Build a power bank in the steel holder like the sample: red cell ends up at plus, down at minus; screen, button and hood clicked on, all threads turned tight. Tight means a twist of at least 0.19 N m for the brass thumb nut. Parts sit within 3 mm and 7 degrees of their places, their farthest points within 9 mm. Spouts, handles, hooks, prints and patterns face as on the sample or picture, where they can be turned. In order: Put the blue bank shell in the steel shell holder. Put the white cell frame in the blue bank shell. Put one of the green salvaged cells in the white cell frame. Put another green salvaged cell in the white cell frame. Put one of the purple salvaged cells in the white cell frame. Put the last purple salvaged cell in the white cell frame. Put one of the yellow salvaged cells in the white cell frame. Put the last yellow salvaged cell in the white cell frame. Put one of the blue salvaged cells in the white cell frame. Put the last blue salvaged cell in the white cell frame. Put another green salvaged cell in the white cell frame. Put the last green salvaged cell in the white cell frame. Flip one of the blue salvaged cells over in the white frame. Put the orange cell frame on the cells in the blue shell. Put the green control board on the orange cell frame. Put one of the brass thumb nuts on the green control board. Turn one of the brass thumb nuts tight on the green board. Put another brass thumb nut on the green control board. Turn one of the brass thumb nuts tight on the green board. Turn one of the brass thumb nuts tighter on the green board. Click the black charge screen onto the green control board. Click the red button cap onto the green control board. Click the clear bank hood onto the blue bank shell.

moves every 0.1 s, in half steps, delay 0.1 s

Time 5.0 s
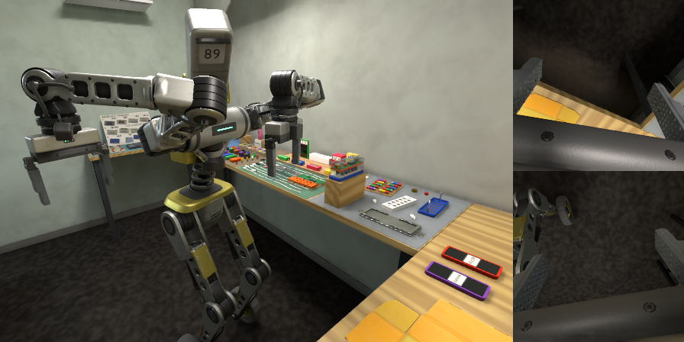C519 R405551375500600500438500421110e476507386 L519554412500600500562500579110e548509478

L501500501 B500500493
hold
hold
hold
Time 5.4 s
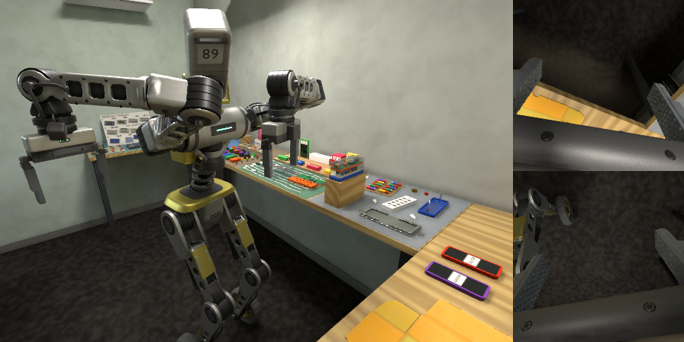C519 R403551376500600500437500422110e473507386 L517554411500600500563500578110e548509475

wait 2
L501502496497500500500
L504502487493498499500
L507504479490498499500
L510504470484498499500
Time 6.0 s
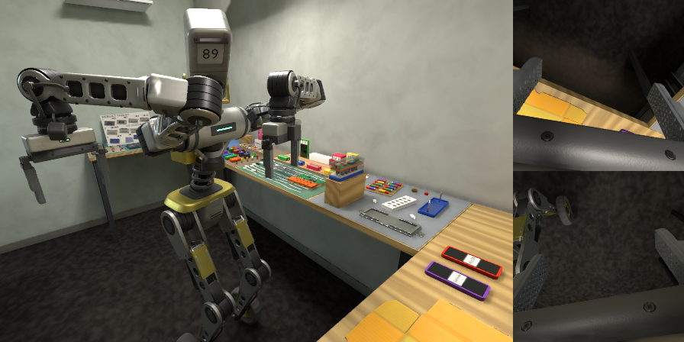C519 R403551376500600500437500422110e473507386 L518555409501600496562502578110e548509475

L514506463480498497500
L519504456477498497500
L521502448473498496500e503500503
L526500441469498494500e504498507
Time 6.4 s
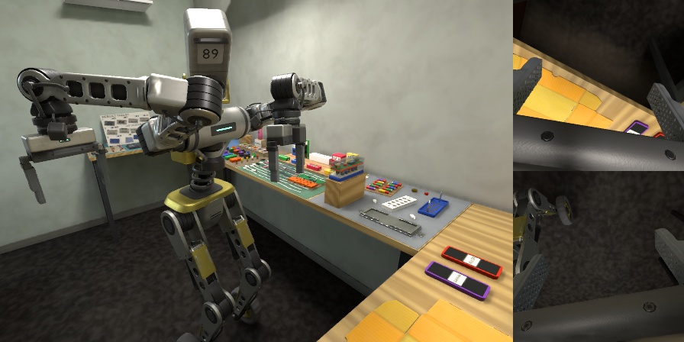C519 R403551376500600500437500422110e473507386 L521556400502598481561513578110e549511476

L529496438465500493500e507504507
L530490434462502493500e510508507
L531484429458504491500e510508507
L533478428456506490500e510510507
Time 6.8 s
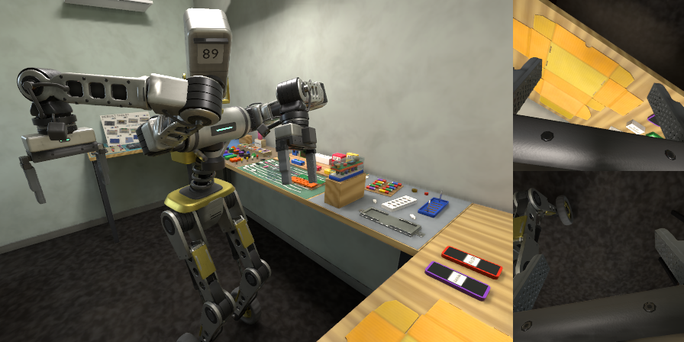C519 R403551376500600500437500422110e473507386 L527554386507589455563531571110e550511477

L530472428455508488500e508508509
L527464431451512487500e511510509
L523456435451516484500e513512513
L516452442451520484500e511512509
